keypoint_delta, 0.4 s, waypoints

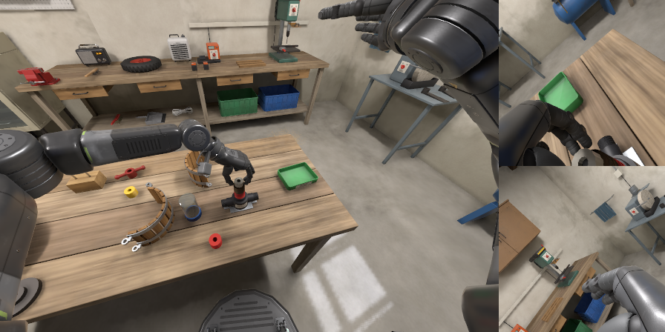R 182 19 424, -55 10 83, 83 -3 56, 96, tips 15 -12 123, 21 106 124, 4 106 125, -13 107 122, -28 104 102. L -35 442 359, 0 100 0, -98 0 -22, 35, tips 14 -22 124, 23 -72 126, 6 -72 126, -10 -40 66, -21 -39 59. Base. Head -4 42. Camera 585, 0 72 70, 100 0 0

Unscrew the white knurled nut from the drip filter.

R500500500500499500500499500 L501500499512500544487500461t500500500i500500500m500500500r500500499l500500500 B500500500
